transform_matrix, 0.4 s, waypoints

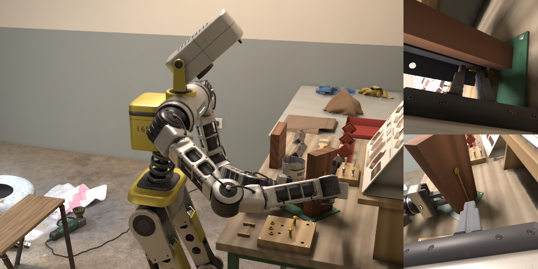R 547 -90 964, 5 88 -47, 100 -5 0, 0. L 485 40 874, 96 18 -21, -18 -21 -96, 21. Base. Camera 477 -1584 1667, -21 92 -33, 97 22 0
right matrix: 0.021 0.999 0.049 0.547 0.474 -0.053 0.879 -0.090 0.880 0.005 -0.474 0.964; gripper: 0.000
left matrix: 0.217 -0.177 0.960 0.485 -0.962 -0.207 0.180 0.040 0.167 -0.962 -0.215 0.874; gripper: 0.021
base: 0.000 0.000 0.000

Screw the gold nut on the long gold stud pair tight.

right matrix: 0.021 0.999 0.048 0.548 0.474 -0.053 0.879 -0.090 0.881 0.004 -0.474 0.963
left matrix: 0.374 -0.546 0.750 0.485 -0.784 -0.618 -0.059 0.040 0.496 -0.566 -0.659 0.877; gripper: 0.017
